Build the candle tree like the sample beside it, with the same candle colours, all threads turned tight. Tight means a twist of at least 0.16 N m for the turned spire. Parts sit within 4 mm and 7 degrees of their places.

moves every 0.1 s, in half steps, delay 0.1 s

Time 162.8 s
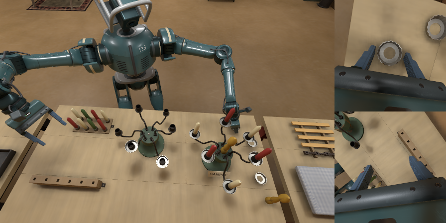C556 R394637315537591479452500412085e334611386 L606710362542591498494500400062e578632433

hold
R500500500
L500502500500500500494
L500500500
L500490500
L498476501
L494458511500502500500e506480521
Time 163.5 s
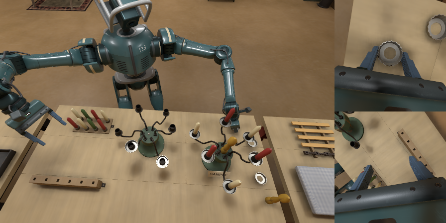C556 R394637315537591479452500412085e334611386 L606709362542591498494500400054e578631433

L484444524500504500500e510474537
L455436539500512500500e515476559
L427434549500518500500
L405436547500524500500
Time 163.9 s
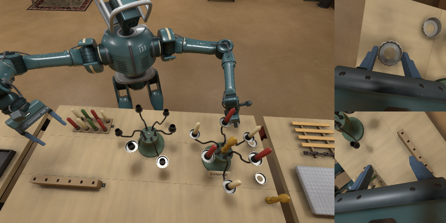C556 R393637315537591480452500412085e334611386 L601699367542591496489500401055e580627441

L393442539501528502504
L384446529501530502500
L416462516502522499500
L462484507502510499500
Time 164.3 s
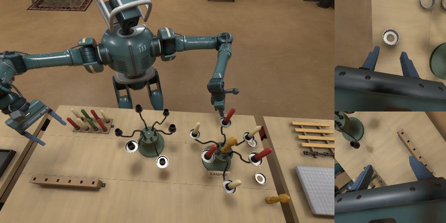C556 R393637315537591479452500412085e334611386 L579686376540591487470499405049e582626453

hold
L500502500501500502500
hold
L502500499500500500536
